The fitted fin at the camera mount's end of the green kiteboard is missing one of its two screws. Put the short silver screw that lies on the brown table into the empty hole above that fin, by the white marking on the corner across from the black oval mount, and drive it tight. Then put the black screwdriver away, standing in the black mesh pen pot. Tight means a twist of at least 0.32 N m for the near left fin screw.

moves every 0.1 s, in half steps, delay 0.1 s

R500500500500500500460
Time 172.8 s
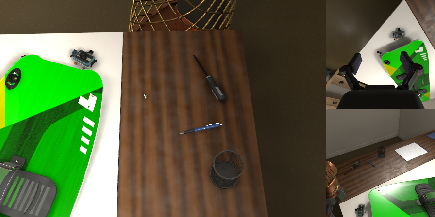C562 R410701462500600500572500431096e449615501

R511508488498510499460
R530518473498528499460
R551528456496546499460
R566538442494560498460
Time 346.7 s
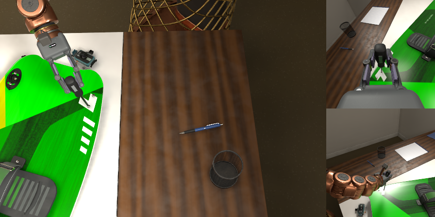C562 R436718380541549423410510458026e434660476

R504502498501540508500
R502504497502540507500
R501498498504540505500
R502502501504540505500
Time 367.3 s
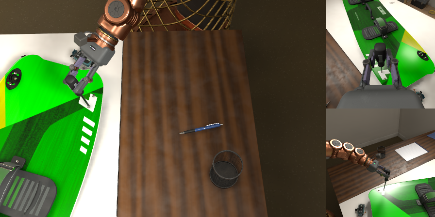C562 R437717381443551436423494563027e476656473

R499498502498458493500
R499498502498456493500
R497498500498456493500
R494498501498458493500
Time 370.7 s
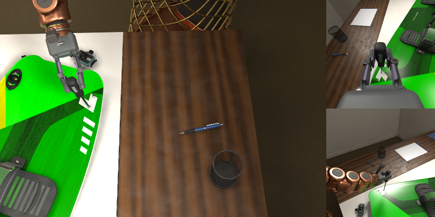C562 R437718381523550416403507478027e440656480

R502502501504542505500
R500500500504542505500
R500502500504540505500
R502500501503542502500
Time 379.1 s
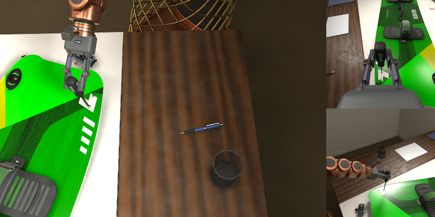C562 R437718381480551416403500523027e453659488

R500504500502544504500
R500498500501544506500
R498500499501544506500
R498502499501542506500
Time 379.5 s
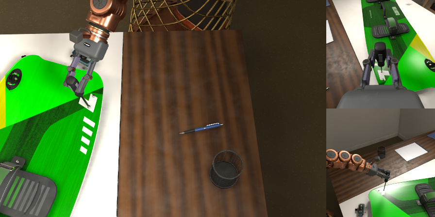C562 R437718381455551427414496550027e464663483

R498502499501542506500
R498500499501542506500
R500500500501544506500e587478418
R500500500501542506500
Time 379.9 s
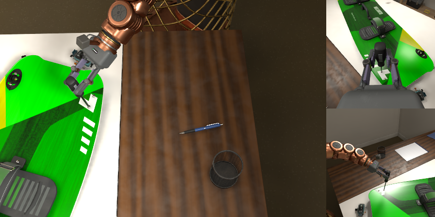C562 R437719381434550444432492573027e481663471

R498506503501546506500
R503502500502542507500
R504494501500526503500e554520461
R504488498499506502500
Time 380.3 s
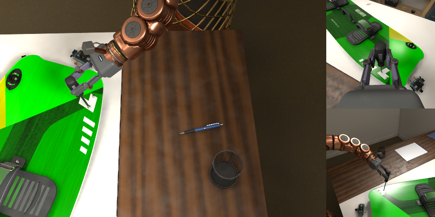C562 R437718381419547466456489589027e498665457

R499490502498486499500
R497492500498470496500
R497498500498462493500
R500498500499458492500
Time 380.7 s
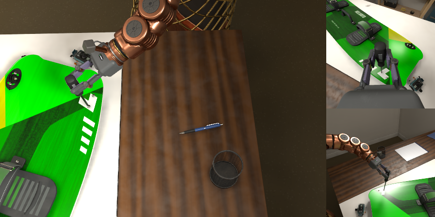C562 R437717381421546460451490586027e495662459

R497498500499458492500
R497498500499458492500
R497498500499458492500
R497498500499458492500
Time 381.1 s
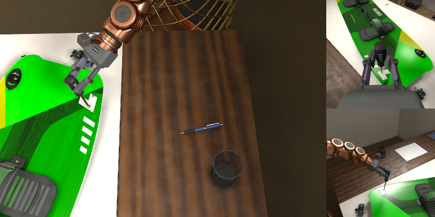C562 R437717381438549439428493569027e478656471

R498500499498456493500
R497496500498456493500
R496496502498458493500
R496498502498458493500
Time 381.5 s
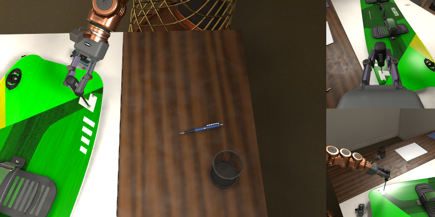C562 R437717381460551424411497545027e463655481

R497500500496458495500
R497500500496456495500
R497498500498456493500
R497496500498458493500
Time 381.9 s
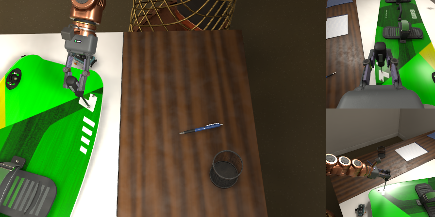C562 R437717381485551415402501518027e452654486

R496498502498458493500
R496498502496458495500
R496498502496458495500
R497500500496458495500
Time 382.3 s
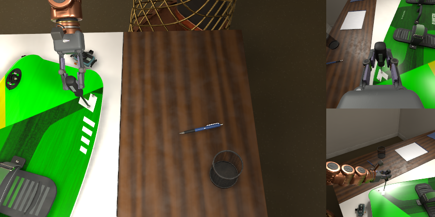C562 R437717381512551415401505489027e444654484

R496502502498458493500
R496502502496462495500
R499508502496474495500
R500508503
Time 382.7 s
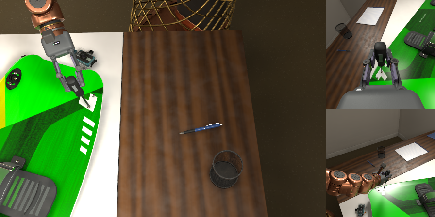C562 R436717381538549421408508461027e437660479

hold
hold
hold
hold
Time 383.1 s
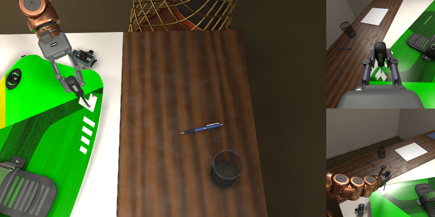C562 R436718381542548423410509457027e435663478

R501502498500516503500
R502504497502532504500
R504502501502538507500
R503502500504540505500
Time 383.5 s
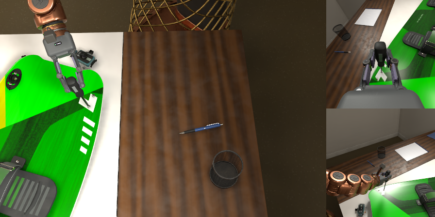C562 R437719381529548417405507470027e438660481

R502500501504540505500
R502500501505540504500
R502500501505540504500
R502504501505540504500
